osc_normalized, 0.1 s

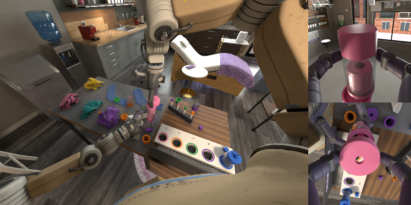R 392 -138 1187, -1 3 -100, 81 -58 -3, 52, tips 0 -34 146, 0 34 146. L 397 -126 1084, 35 -94 -1, 94 35 0, 42, tips 0 29 145, 0 -30 146. Base. Head -22 46. Camera 79 -11 1513, 65 -27 -71, -38 -93 1

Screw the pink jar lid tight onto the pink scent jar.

[0.014, 0.014, -0.036, 0.000, 0.000, 0.000, 0.41, 0.000, 0.000, 0.000, 0.000, 0.000, 0.000, 0.000, 0.000, 0.000, 0.000, 0.000, 0.000, 0.56, 0.000, 0.000, 0.000, 0.000, 0.000, 0.000, 0.000, 0.000, 0.000, 0.000, 0.000]
